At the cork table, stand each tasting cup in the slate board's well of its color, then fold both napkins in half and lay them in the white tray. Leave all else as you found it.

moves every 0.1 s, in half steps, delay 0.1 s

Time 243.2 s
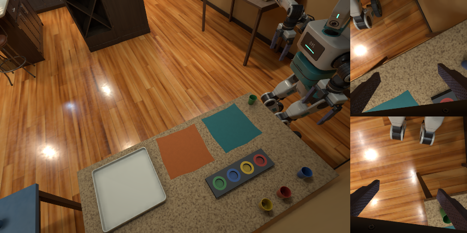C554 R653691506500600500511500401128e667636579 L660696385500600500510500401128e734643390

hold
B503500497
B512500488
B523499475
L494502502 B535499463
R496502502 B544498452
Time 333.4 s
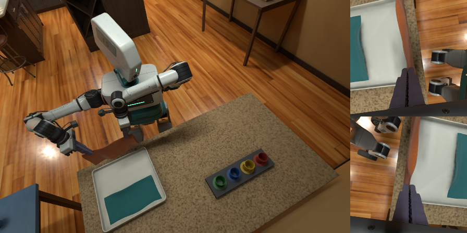C554 R369706343523597502544492411002e298677377 L414706365485598483456508590002e494628399

hold
hold
hold
R500522498502500502500 L500520496502500500500
R502544494504500502500 L502542492504500502500
R507558482506500504500 L509558482508500504500
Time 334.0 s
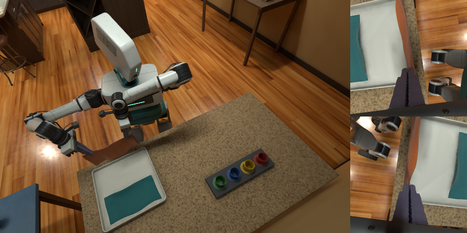C554 R369709342522598503544493411002e298677376 L414709365485598485456507590002e494629398

R513560471510502506500 L515562471510500506500
R520556459514502507500 L522556457514500507500
R526548449516500507500 L526546447516500509500e524552465
R528544445516500509500 L528544445516500509500
R526542445516500509500 L528544447516500509500
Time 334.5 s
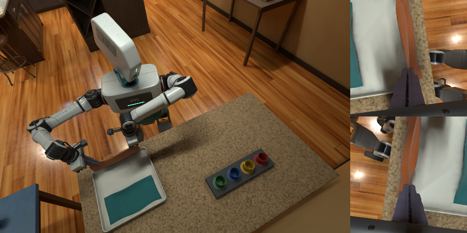C554 R374724332516597515544507410002e305680368 L419724354479598497456493590002e499641389

R526542447516500509500 L528544447516500509500
R528544447514500507500 L528544445516500507500
R528544447514500507500 L528544447516500507500
R528542445516500509500e586494456 L526544447516500507500
R528542445516500509500e594490460 L528542447514500507500
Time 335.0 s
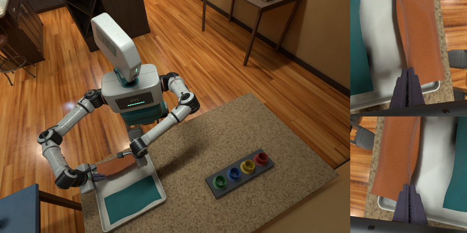C554 R382736317509594532542525413002e324683353 L426736339471595513458475587002e502658380

R526538447512500507500 L526540449514500509500
R520532459510500508500 L520532459512500507500
R515524469506500506522 L515524471508500504522
R505512484502500502500 L507510486
L502504496500498500500
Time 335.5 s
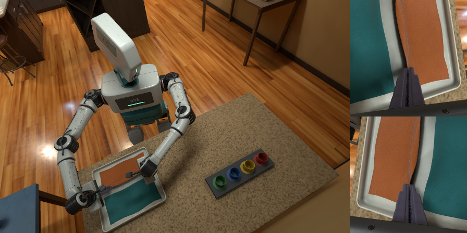C554 R387745306503591542541538417002e349684344 L432744328465591524460462584002e497673374

hold
hold
R502500500
hold
hold
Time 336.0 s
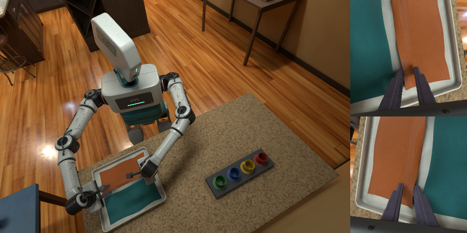C554 R387745306503591542541537417024e350684344 L432745328465591524459462583024e497673374

hold
R504480494 L504478492
R505458488500500500540 L507458488500500500540
R502444492500500500540 L516446499500500500540
R492440502500500500540 L527446519500500500540
R479432519500500500540e464454510 L538444540500500500540
